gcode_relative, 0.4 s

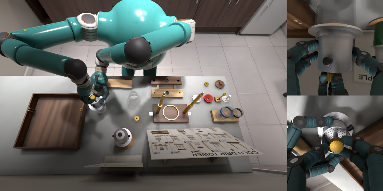R 392 -194 172, 1 -7 -100, 89 -46 4, 15, tips 0 -16 146, 12 18 147, -12 15 147. L 391 -193 125, 86 -14 -50, 16 99 0, 52, tips 0 35 145, 12 -34 146, -12 -34 146. Base. Camera 655 71 812, -41 -1 -91, -7 100 2

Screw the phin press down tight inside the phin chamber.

T1 G91 G1 X0.2 Y2.6 Z-0.3 A0.0 B-0.7 C-44.8 S0.1
T1 M100 (thumb) 0.0 -3.0 0.3
T1 M100 (index) 0.0 1.9 0.0
T1 M100 (middle) 0.0 1.9 0.1
T2 G91 G1 X0.0 Y0.0 Z0.0 A0.0 B0.0 C0.0 S36.9
